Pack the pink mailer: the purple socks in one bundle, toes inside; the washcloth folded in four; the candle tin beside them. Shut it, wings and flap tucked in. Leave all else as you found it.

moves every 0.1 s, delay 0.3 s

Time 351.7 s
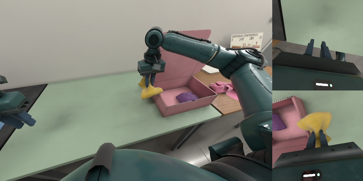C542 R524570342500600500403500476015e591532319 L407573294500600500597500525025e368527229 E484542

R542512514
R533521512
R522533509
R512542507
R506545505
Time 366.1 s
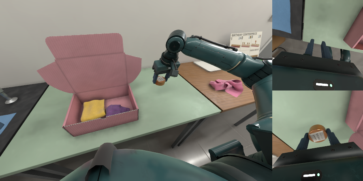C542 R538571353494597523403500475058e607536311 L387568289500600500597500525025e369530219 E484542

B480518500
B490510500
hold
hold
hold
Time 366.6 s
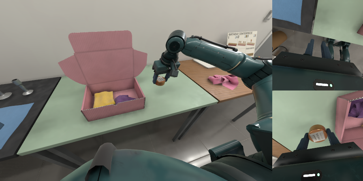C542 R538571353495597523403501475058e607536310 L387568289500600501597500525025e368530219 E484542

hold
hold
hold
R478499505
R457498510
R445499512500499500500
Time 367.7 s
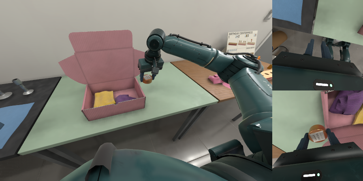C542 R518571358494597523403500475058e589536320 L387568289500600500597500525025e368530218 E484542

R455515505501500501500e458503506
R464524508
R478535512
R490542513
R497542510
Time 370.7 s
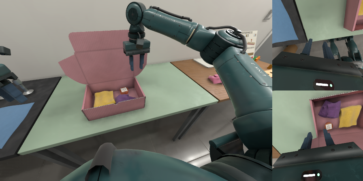C542 R507552358500600500407500462036e570519324 L401554311500600500598500481036e372521241 E484542

R518479515500467500500e501487495 L523475541500523500500e532476538
R517479515500466500500e499487495 L522475541501524500500e534479536
R515480516500466500500e496487496 L519478540501524499500e536480533
R510483519500467501500e491491498 L512484538503525495500e530488526
R504487523500467504500e485497501 L504488536506526491500
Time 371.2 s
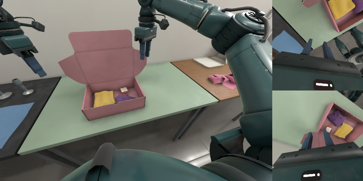C542 R517541365500600500445500416036e573510321 L414541332500600499581500442036e386510263 E484542

R496491528501467506500e476501504 L495494534508527487500
R492496531501469508500e467502505 L491499532509527486500
R490508526500474507500 L493509526509523487500
R491518518500481505500 L498517519507517490500
R494515510501490503500 L500514511504509495500
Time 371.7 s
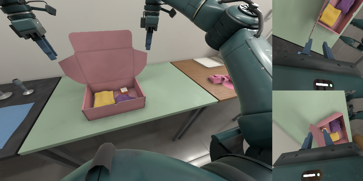C542 R520533377493600499503499400036e566507321 L417534351515599505545497411036e401506277 E484542

hold
hold
R499500500500500500500
hold
R500500500
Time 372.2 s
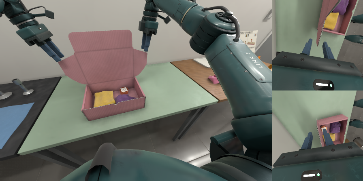C542 R517538384486599497525501403036e556510323 L417539358528596508525500403036e405512283 E484542

hold
hold
hold
R501499501
hold
R500500500
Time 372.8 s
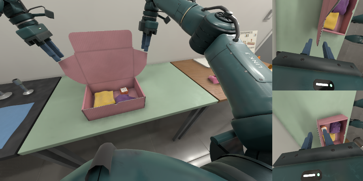C542 R517538384486599497525500403036e556510323 L417539358528596508525501403036e405511283 E484542

hold
hold
R498509499 L503508499
R496517498 L505516499
R495522498 L506521499
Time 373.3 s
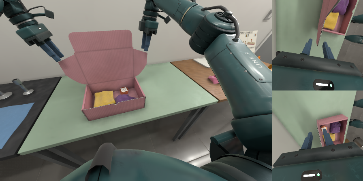C542 R517538384486599497525500403036e556510323 L417539358528596508526501403036e405511283 E484542

R496519497500499500493 L506519499500500500493
R497512498 L505511499
R499504499500500500493
R500500500500500500493 L500500500500500500493
R500500500500500500493
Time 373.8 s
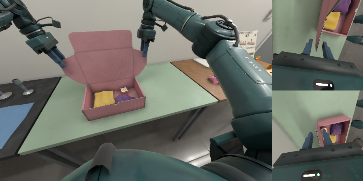C542 R515547383487599497526500403029e560514324 L419547357528596508526501403030e400515281 E484542

R500500500500500500493 L500501500499500500493
R500500500500500500493
R500500500500500500494 L500500500500500500494
R500500500500500500496
R500500500500500500497 L500500500500500500497
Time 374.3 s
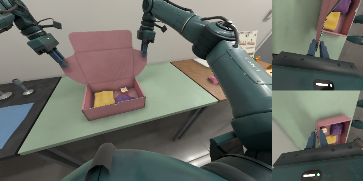C542 R515547383487599497526500403012e561515324 L419547357528596507526500403015e400515281 E484542

R500500500
R500500500499500500497 L501500500500500500497
hold
hold
R500500500500500500504 L500500500500500500504
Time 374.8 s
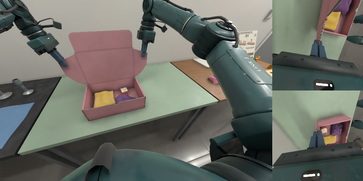C542 R515547383487599497526500403003e561515324 L419547357528596508526500403003e400516281 E484542

hold
R500500499500502500500 L501500499500498500500
R501500494500511500500 L502500495500489500500
R501500490500521500500e523498496 L504500490500479500500
R501500487500526501500e525497496 L506500488500474500500
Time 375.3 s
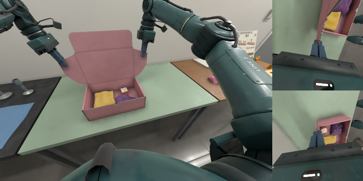C542 R515547383487599496526500403002e560515324 L419547357528596508526500403002e400516281 E484542

R500500486500527501500 L507500488500473500500
R499500486500527500500 L508500489499473499500
R498500487500528500500 L509500490499473499500
R496500487500528500500 L510500491499472500500
R495500488500527500500 L511500492499472500500
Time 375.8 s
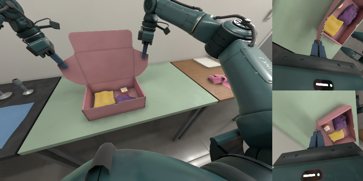C542 R516547377486599503486501401002e570514322 L422547352522596519561501421003e391515272 E484542

R494500488500527500500e504493497 L512499493499473500500e500488494
R493500489500527500500e502492497 L513499494499473500500
R492500489500527500500e499493498 L513499495499473500500
R490500490500527500500e497494498 L514500496500473500500
R490501488502527501500 L514501495502473500500
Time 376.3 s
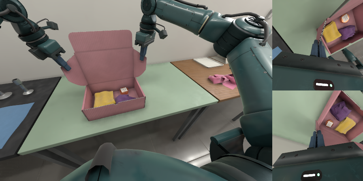C542 R513547370489599509440500420002e576512321 L427547348512595527592500460003e388511267 E484542

R490502486505527502500 L516502493504474501500
R491505484507526504500 L517504492506474501500
R492507483509524505500 L517507490509475500500
R494511480513521507500 L516511486513479501500
R497516478516517508500 L515515482516484501500
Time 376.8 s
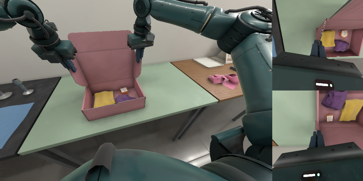C542 R508548364493598517409501458002e576509320 L435548345496594534600501508003e391506267 E484542

R502522476520509508500e525501491 L512522478519491503500
R506528476522502507500 L509527476521498505500
R509532477523497505500 L505531476521504508500e492508495
R509531481521494503500 L503530479518506509500e495512502
R506521488513495500500 L502519487510505505500e497509502
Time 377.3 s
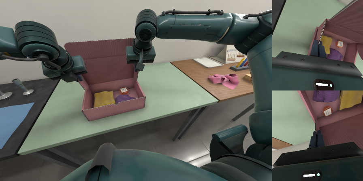C542 R506555353488586549401495485003e585508316 L441555336481579559593495537003e390503264 E484542

L502508495503502501500
R500503500499500499500
hold
L501500500499501500521
L500500500
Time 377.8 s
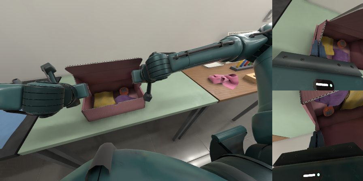C542 R509564347482570569403496478003e593514314 L442565329478561576595496530003e387507263 E484542

hold
hold
L500498498498500499505
L504486484492499498500
L505475469486500494500e495480474
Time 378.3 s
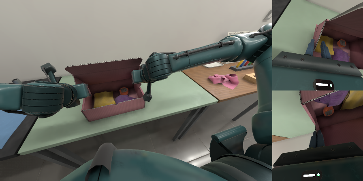C542 R509564347481570569403496478002e593514314 L442565329479561576596497529024e387507263 E484542

L490479469485500484500e475497450
L471491477487500473518e459527430
L462497484488499466500
L464496486488499464500
R500502501 L476493492487499464500
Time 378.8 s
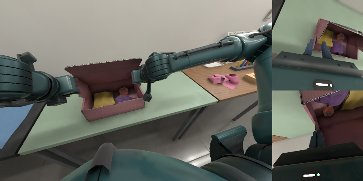C542 R509565347481570569403496478002e592514314 L440557318490577563594487531032e382503252 E484542

L490490497487499463500
L499487501487499463500
L502486502487499463500
L503485503487499463500
L503483503487499462500
